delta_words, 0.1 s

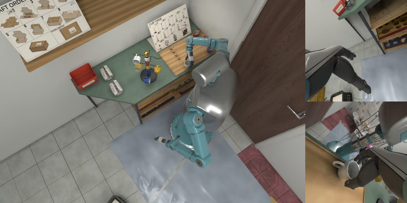R 271 1745 1055, -24 97 -8, 30 0 -95, 69, tips 15 5 125, 24 88 125, 7 89 125. L 26 1852 339, 0 100 0, 89 0 -46, 96, tips 15 12 123, 21 -106 124, 4 -106 125. Base. Camera 2586, -3 93 36, 100 3 0

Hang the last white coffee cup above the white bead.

R down 5 tipaway 0 close 1t500500500i500500500m500500500 Li500500500m500500500 B500500500
